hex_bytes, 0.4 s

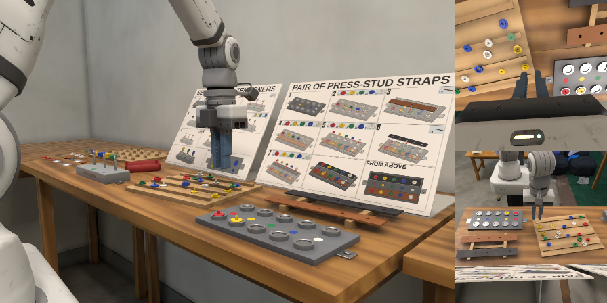R -14 125 751, 0 100 -1, 68 -1 -73, 14. Camera 212, 0 13 99, 100 2 0

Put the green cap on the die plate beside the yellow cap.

AAF3E0839800800800E02
